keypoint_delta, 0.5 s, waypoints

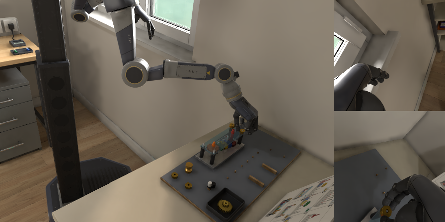R 331 583 848, -1 100 0, 90 1 -44, 15, tips 14 32 123, 24 62 125, 6 62 125, -10 40 63, -21 39 57. L -107 419 1399, -17 98 -1, -98 -17 -7, 96, tips 15 12 123, 21 -106 124, 4 -106 125, -13 -107 122, -28 -104 102. Base. Camera 671, 4 53 85, 100 -8 0

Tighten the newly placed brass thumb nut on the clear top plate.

R501500501523499501479499495t503515495i499494499m500493498r500500495l500501496 L501500500 B500500500
